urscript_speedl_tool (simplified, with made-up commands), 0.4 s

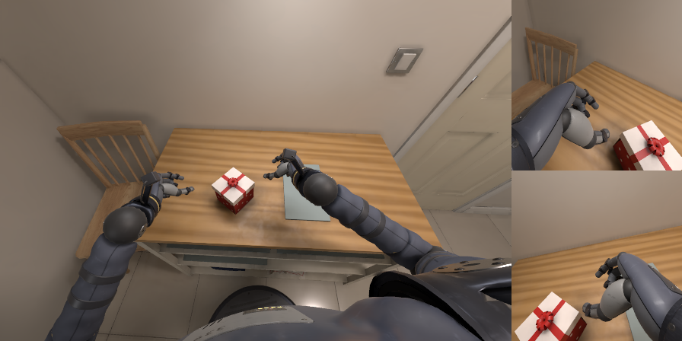R 51 474 385, -66 68 32, 43 0 90, 35, tips 15 12 124, 15 81 125, 7 44 74, -9 40 66, -21 39 59. L -221 483 330, 54 67 51, 69 0 -72, 26, tips 15 -18 124, 15 -75 125, 6 -43 74, -10 -41 66, -21 -39 60. Base. Head -12 52. Camera 636, 0 78 62, 100 0 0

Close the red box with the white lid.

right: speedl(in_tool([-0.020, 0.023, -0.030, 0.05, 0.00, -0.05]), a=5)
right: rq_move(161)
right: set_thumb([0.000, 0.000, 0.000])
right: set_index([0.000, 0.000, 0.000])
right: set_middle([0.000, 0.000, 0.000])
right: set_ring([0.000, 0.000, 0.000])
right: set_little([0.000, 0.000, 0.000])
left: speedl(in_tool([0.011, -0.005, -0.023, 0.08, -0.04, -0.07]), a=5)
left: rq_move(187)
left: set_thumb([0.000, 0.000, 0.000])
left: set_index([0.000, 0.000, 0.000])
left: set_middle([0.000, 0.000, 0.000])
left: set_ring([0.000, 0.000, 0.000])
left: set_little([0.000, 0.000, 0.000])
set_base([0.000, 0.000, 0.000])
set_head([0.00, 0.00])
